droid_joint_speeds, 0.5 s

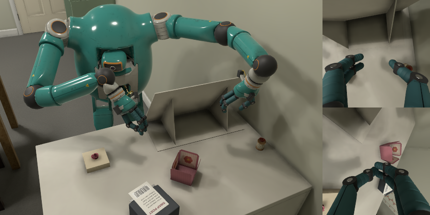R joints 71 32 -45 109 50 -78 28, 515 52 141, 43 47 -77, 51 57 64, 0, tips 0 -3 143, 12 4 146, -12 4 146. L joints 100 66 -82 49 -68 110 95, 520 408 202, -33 -14 -93, -1 99 -15, 57, tips 0 38 145, 12 -37 146, -12 -37 146. Torso joints 460. Base. Camera 1301 -62 854, -77 19 -61, 22 98 2

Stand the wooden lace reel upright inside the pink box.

[0.00, 0.00, 0.00, 0.00, 0.00, 0.00, 0.00, 1.00, 0.000, 0.000, 0.000, 0.000, 0.003, 0.001, 0.000, 0.000, 0.000, -0.10, -0.07, -0.17, -0.16, -0.21, -0.33, 1.05, 0.54, 0.000, 0.000, 0.000, 0.000, 0.000, 0.000, 0.000, 0.000, 0.000, 0.000, 0.000, 0.000, 0.000]
